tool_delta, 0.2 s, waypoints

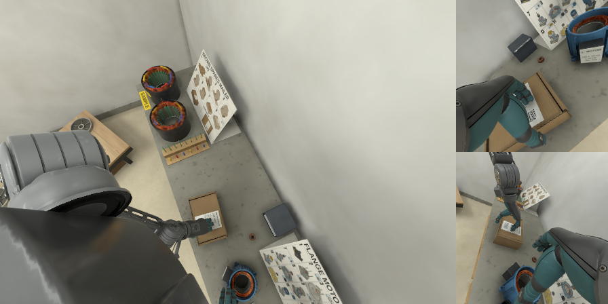R -15 788 -260, 1 100 8, 9 -8 99, 96, tips 15 -12 123, 21 106 124, 4 106 126, -13 107 122. L -128 939 -14, -13 99 -4, -95 -14 -27, 70, tips 15 -4 125, 21 -89 125, 4 -89 125, -12 -90 122. Base. Head 55 69. Camera 1029, 0 93 36, 100 0 0

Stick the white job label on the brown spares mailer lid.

R500500500t500500500i500500500m500500500r500500500 L500476488500500500501t500500500i500499500m500499500r500500500 B500500500
